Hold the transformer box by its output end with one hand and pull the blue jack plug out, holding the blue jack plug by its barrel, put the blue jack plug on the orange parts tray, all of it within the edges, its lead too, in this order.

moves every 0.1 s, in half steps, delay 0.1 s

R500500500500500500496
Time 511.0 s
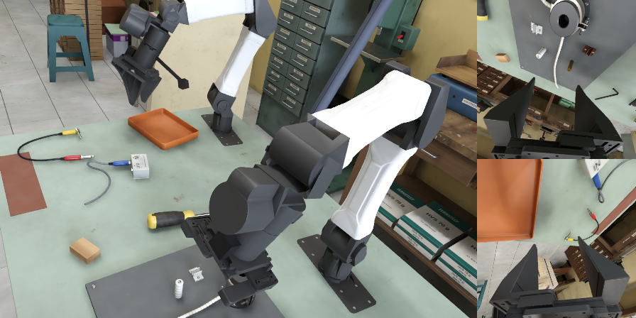C534 R448625484456587477480465408075 L511625342463593500557522421075

R499502494500498498500 L493500513500508500500
R497504485501492494488 L484500531500518500500
R495506473500486490500 L470502557500534500500
R493508462501478486487 L455506583502550500500
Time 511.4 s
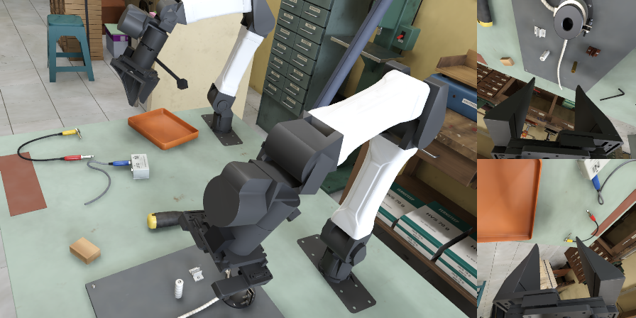C534 R448626482458588476481466408063 L509625346463593502551522417075

R493510454501474484500 L445508599502560502500
R492512449501472484492 L442506609503564505500
R492512449499472484500 L439506610502564509500
R493510452498472481493 L438506608502564511500
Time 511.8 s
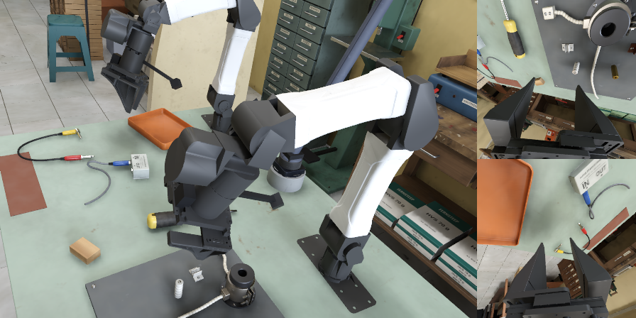C534 R446628473471591471493468406048 L499627364465592517516524404075

R493510452498472481500 L436506607504564513500
R494512450497472483492 L433504611503564515500
R493512452497472483500 L435504609505562517500
R495512452495472483492 L435504609504562519500
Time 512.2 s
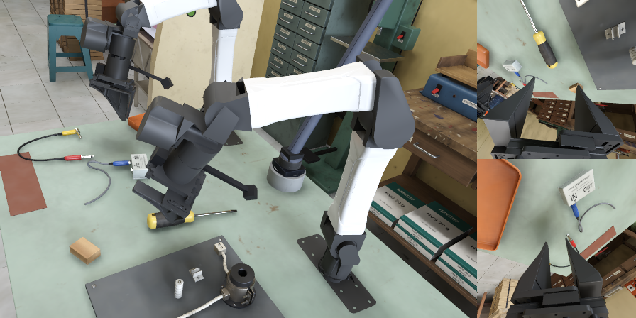C534 R444630463488593465508466406033 L486628386469588535470525408075

R496514456495472485500 L438502608506560522500
R498516459493472484500 L440502608505560525500
R499518463495476487500 L442504607507560528500
R499520465496482489500 L442506607509558528500
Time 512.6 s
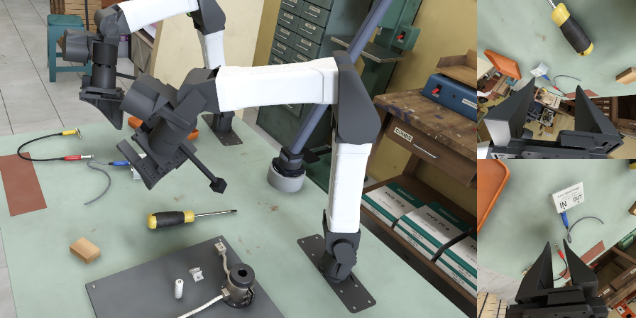C534 R443633455503592461520461410025 L476628406472583549434521428075

R502524472497488493500 L442514605509554528500
R503526476497490495500 L445524601508550530496
R504528480497492495500 L453536595507546528500
R504530482497492495500 L460548590507540526500
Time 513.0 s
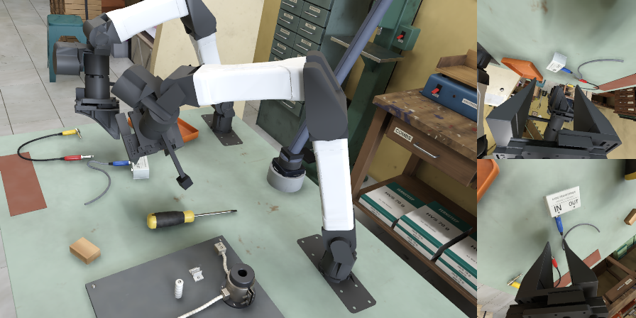C534 R443637451509591461524460412025 L467631423476576560413511451071

R503528486496492497500 L468550577506530522500
R502524488498494498500 L477542563505522517500
R502516492498496498500 L486528540504514511500
L494516521
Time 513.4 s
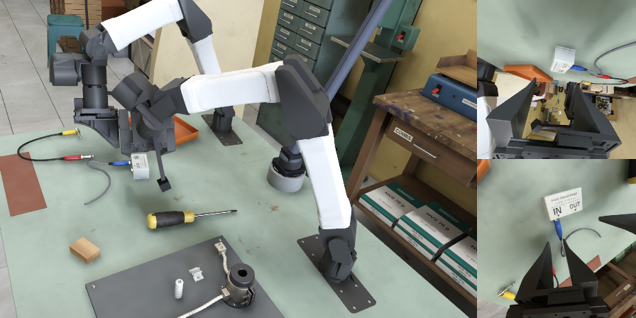C534 R444642449512591460526458413025 L461640436478571567405500468071

hold
hold
R499502496 L498504502500502500497
R502508492496498499500 L496514501
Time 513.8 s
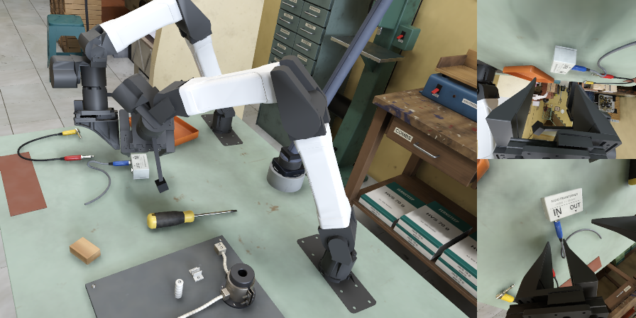C534 R444642449513591460526458413025 L461640437478571567405500469068

R504516489494498501500 L494524501498504498497
R505526483492498500500 L489538502499504496500
R508534479492498498500 L485548501497504495493
R508534479 L487552502497502495500
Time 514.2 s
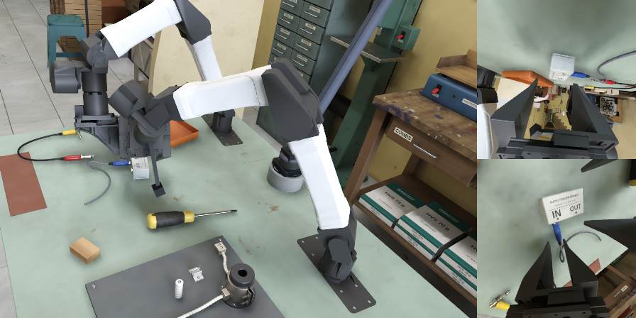C534 R444646446513589457527455415025 L460647437481573566404502471058

R507534483 L489546502498502498496
R505526487498500500500 L492536500
R504520489 L494524501
R502512492 L496514501
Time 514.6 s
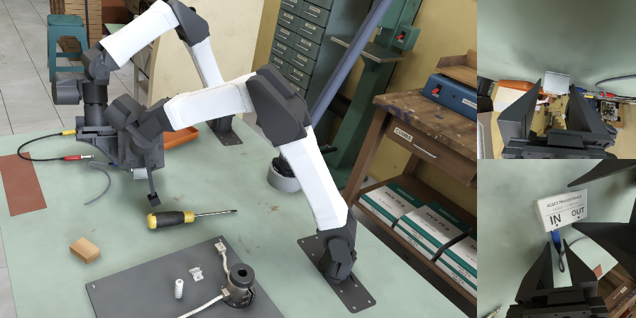C534 R445651444513589456528454416025 L458653437483573566404503471054

R501506496
hold
R502502498500500498476 L498504500500502500460
L498504500500502500460
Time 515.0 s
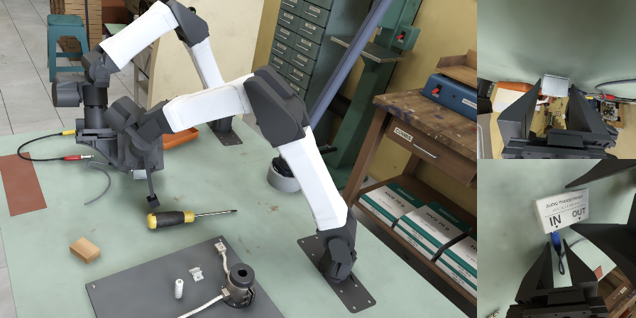C534 R445652443513589456528454416025 L458654438483573566404503471054

L500502500500500500460
R500500498498502500500 L500502500500500500490
L498502498500500500490
L498502498500500500490
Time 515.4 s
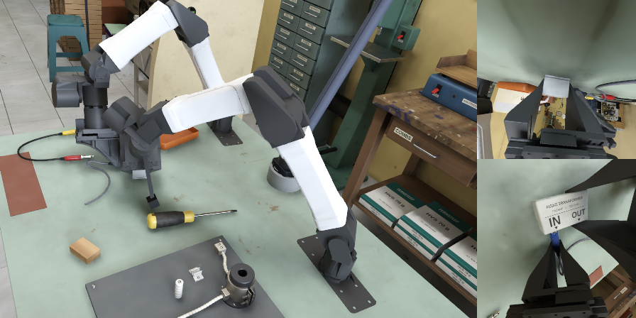C534 R445652443513589455527454416012 L458654438483573566404503472043

R502502498500500500500
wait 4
R487500493497500505500 L516516489496500491500
R472500488495500513500 L537532479489498482500
R451498478491502523500 L564548464480496469500
R433496470488502530500 L591562453472496458500
R414496462484504540500 L602562451473498452500
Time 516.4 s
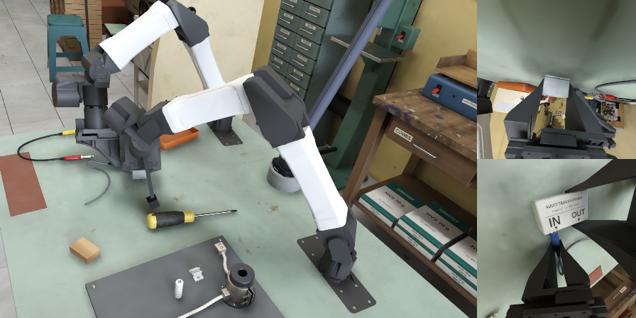C534 R444652443512589455528454416012 L459655437484575565404504471043

R397492455480504547500 L609560453476498448500
R384490450479504553500 L615556458478500445500
R370488447478504557500 L622554461479502443500
R358486445478506561500 L626554464479502441500
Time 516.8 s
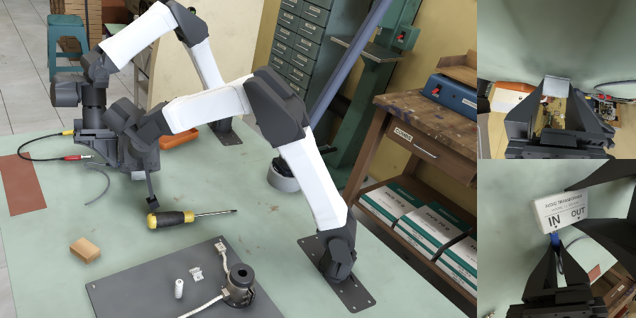C534 R443652442510588454528453416012 L459656436484575564405505470043

R352484444477506563500 L629554465480502439500
R354484444477506563500 L631552465
R375486453 L633552467480504439500
R435494477 L627554464478500438500
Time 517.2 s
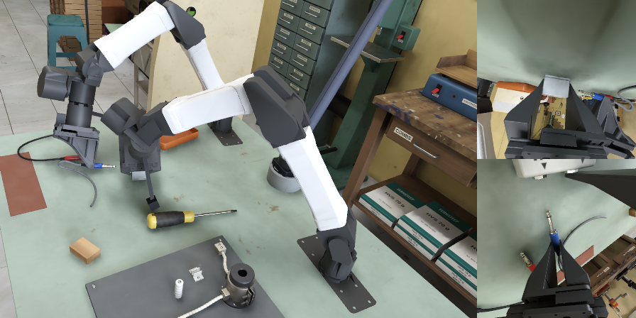C534 R426650435489583446538453420012 L461656437486575565404506473043

R469500490497502514500
hold
hold
hold
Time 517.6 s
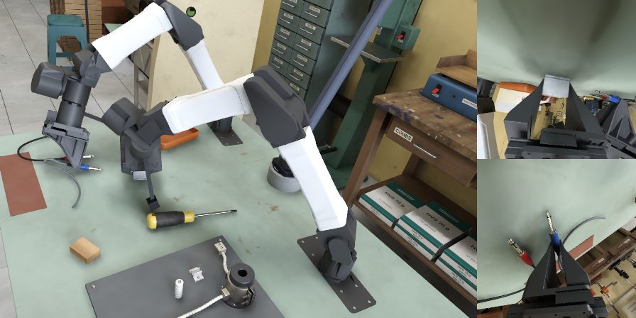C534 R422650434485582445539454420012 L461656437487575565404506473043

R496478511500506500500 L594540470483496452500
R493454525502512498500 L568528477489496465500
R492424541503518495500 L542518486494496478500
R491404555504524493500 L520510492496496489500
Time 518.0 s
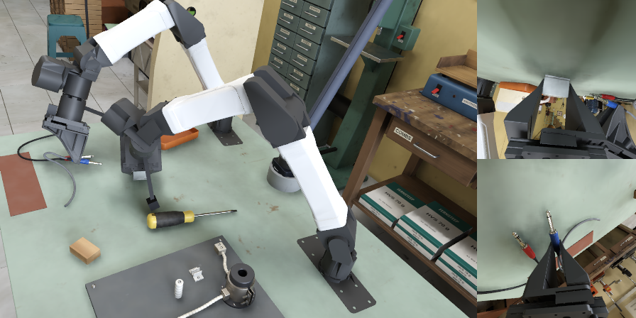C534 R422645437483583446535454418012 L460655437486574566404505474043

R494394562504528493500 L505506497497496495500
R501394566504530491500 L496504499498496500517
R513406566504532491500 L496502499498498502500
R529422569502534490500 L496504499498498502512
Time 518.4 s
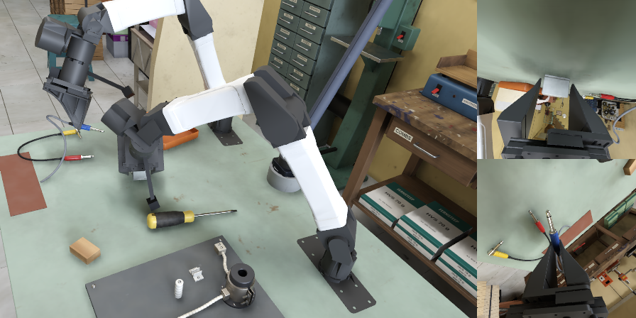C534 R421625449478585452516455412012 L459654437483573567404503472060

R549442573502540490500 L498502500
R565462572502544490500 L498496500
R581482575502548490500 L501484494
R591494575502548490500 L505470487
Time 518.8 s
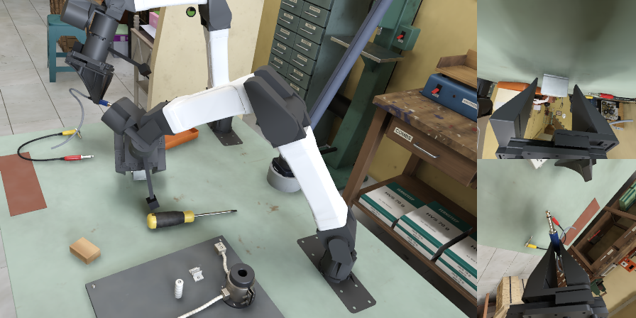C534 R430617461472587459493456411012 L458654437483573566404503472066

R599498575502548490500 L511448478
R602500573500550492500 L515432466500500500503
R604502574499550494500 L524432452
R604504574499550496500 L535438440
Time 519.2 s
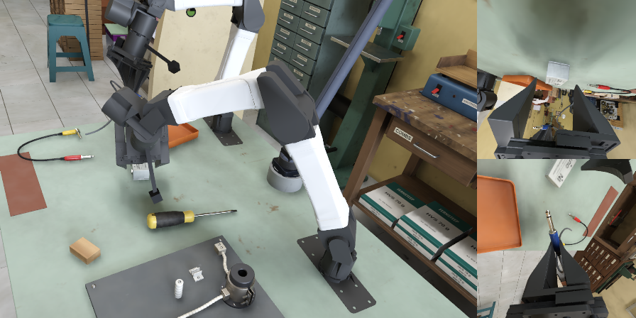C534 R449616475466589469463457417012 L460645432483573566404503471069

R604504574499550496500 L547446426
R602506573496550497500 L557452418502502500505
R598508571496550497500 L562456413
R589514563496548499500 L562458415
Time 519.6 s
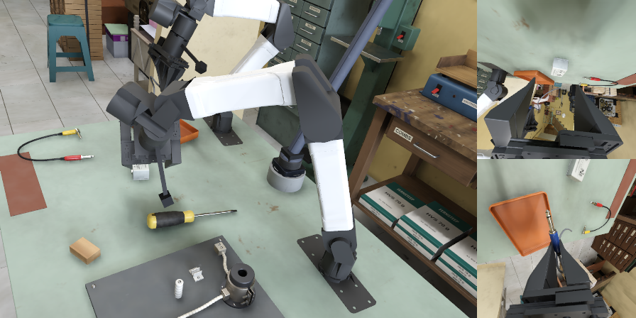C534 R468616489459589480439457434012 L469635418482573566404503472074

R567532544498534500500 L555464427500500498500
R540554524498518500500 L546472446
R514570511499508496500 L529482469
R498578508500504490500 L515490487
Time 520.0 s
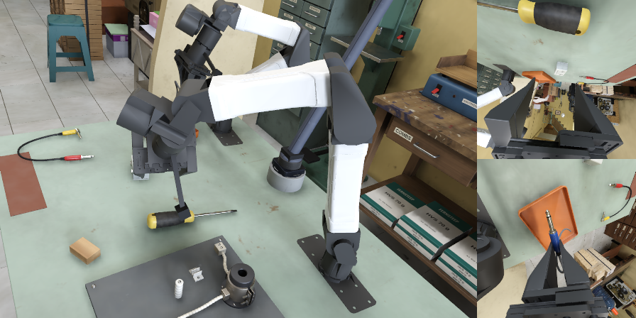C534 R479623496457589486427457447012 L478629406483573566404503471074

R486582509503502476500
R480582510504502458500
R475580511504500448500
R477574512504500448500
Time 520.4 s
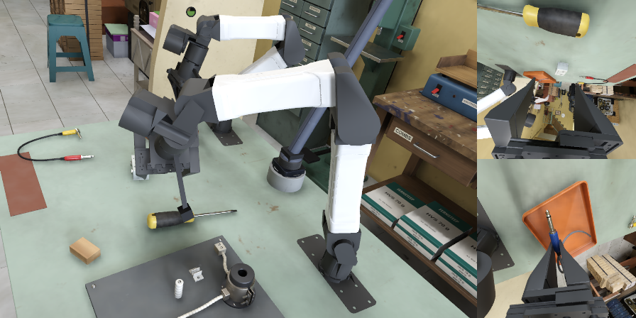C534 R476639499475596490419473448012 L478629405483574566404503471074

R486564507503500464500
R493550503
R498538500
R498528498
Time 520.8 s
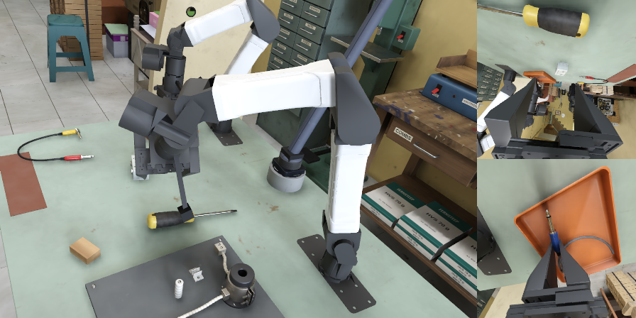C534 R474651500495600492415491448012 L478629404483574566404503471074

hold
hold
R500502500
hold
hold
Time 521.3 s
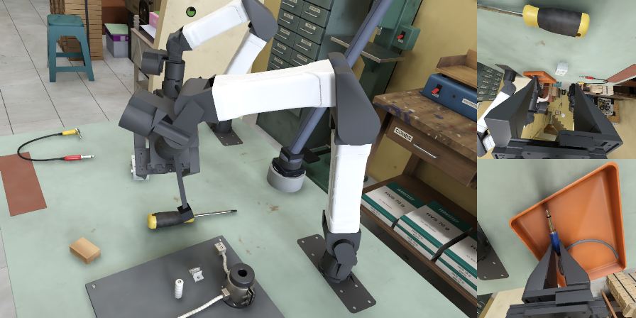C534 R474652500495600492415491447012 L478629405483574566404503471074

R498506500
R498512500500500500512
hold
hold
hold
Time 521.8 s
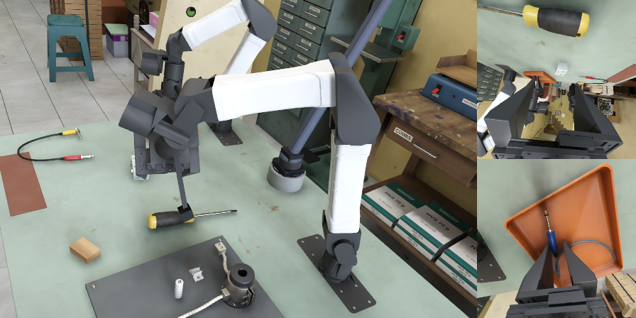C534 R473653499494599491416490447024 L478629405483574566404503471074

R505506503
R505494503
R505478505502500498504
R505454503502500500500
R504434503499500506523
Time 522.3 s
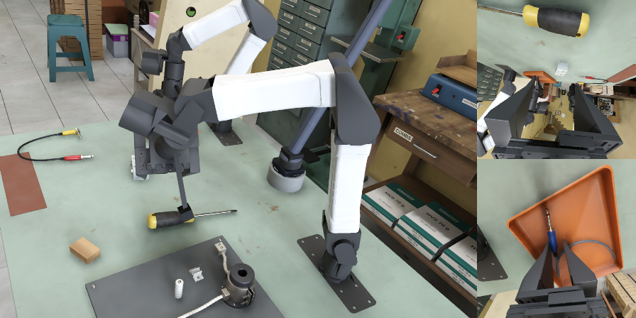C534 R474650499495599491416491447028 L478629405483574566404503471074

R502426502495500517500
R500424502490500529519
R498424502489500535500
R496426501489500536510
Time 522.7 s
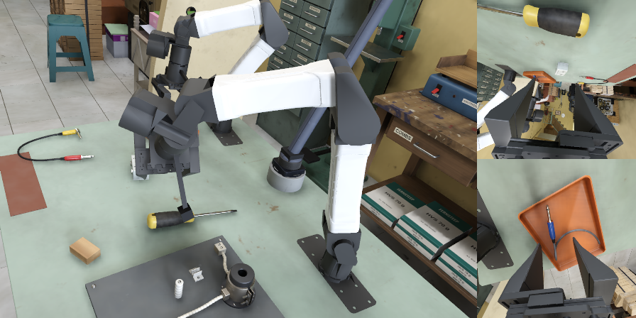C534 R474639500485598488417480448065 L478629405483574566404503471074

R496436499490498531500
R498450498491498523500
R500470498495500513500
R502486498497500505500
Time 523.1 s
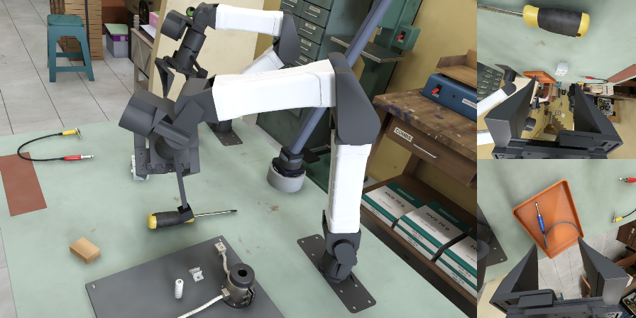C534 R473627500465592481423461450075 L478629405483574566404503471074

hold
hold
hold
hold
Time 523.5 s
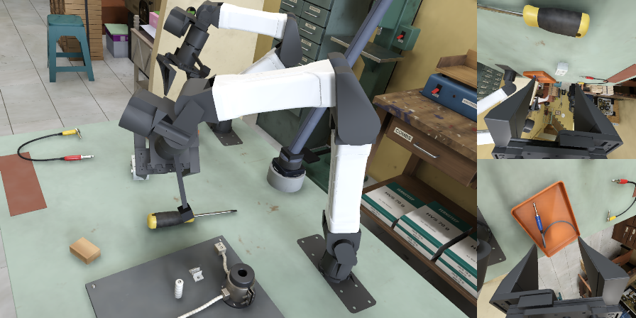C534 R473625500463591480424458450075 L478629405483574566404503471074

hold
hold
hold
hold
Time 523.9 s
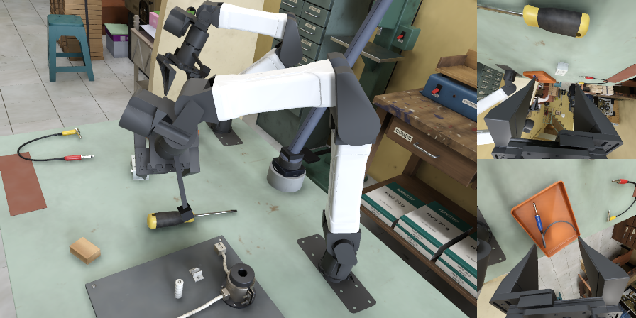C534 R473625500463591480424458450075 L478629405483574566404503471074

hold
